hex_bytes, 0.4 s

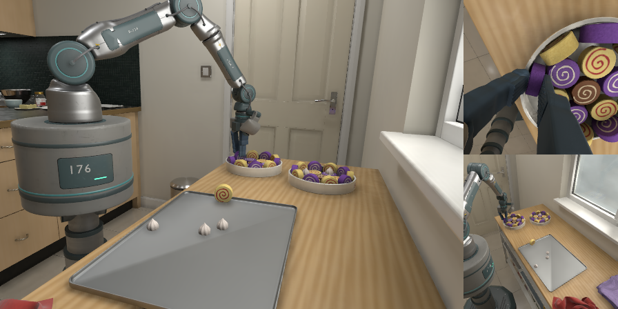R 50 287 1228, 0 100 0, 59 0 -80, 19. Base. Camera 335, 1 23 97, 100 -3 0

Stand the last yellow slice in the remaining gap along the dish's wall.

800800800800800800B37800800800
